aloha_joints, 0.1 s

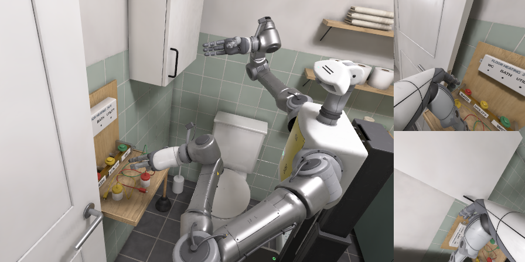R joints 68 73 0 128 -105 86 -31, 492 -174 564, 55 84 -5, 78 -53 -34, 104, tips 9 -10 133, 25 112 135, 7 113 135, -11 113 131. L joints 53 57 -61 139 12 -99 154, 618 168 212, 64 -46 -61, -58 -81 0, 104, tips 9 10 133, 26 -112 135, 6 -113 135, -11 -43 72. Torso joints 735. Base. Camera 340 829 790, 15 -84 -53, -96 -25 13
[0.917, 0.995, -1.066, 2.431, 0.210, -1.722, 2.682, 1.00, 0.009, 0.010, 0.133, 0.026, -0.112, 0.135, 0.006, -0.113, 0.135, -0.011, -0.043, 0.072, 1.194, 1.269, -0.002, 2.230, -1.839, 1.504, -0.542, 1.00, 0.009, -0.010, 0.133, 0.025, 0.112, 0.135, 0.007, 0.113, 0.135, -0.011, 0.113, 0.131, 0.735, 0.000, 0.000, 0.000]

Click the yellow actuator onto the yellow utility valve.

[0.870, 0.993, -1.067, 2.382, 0.165, -1.672, 2.673, 0.90, 0.010, 0.002, 0.134, 0.026, -0.106, 0.136, 0.006, -0.107, 0.135, -0.011, -0.043, 0.072, 1.196, 1.269, -0.004, 2.230, -1.840, 1.505, -0.542, 1.00, 0.009, -0.010, 0.133, 0.025, 0.112, 0.135, 0.007, 0.113, 0.135, -0.011, 0.113, 0.131, 0.734, 0.000, 0.000, 0.000]
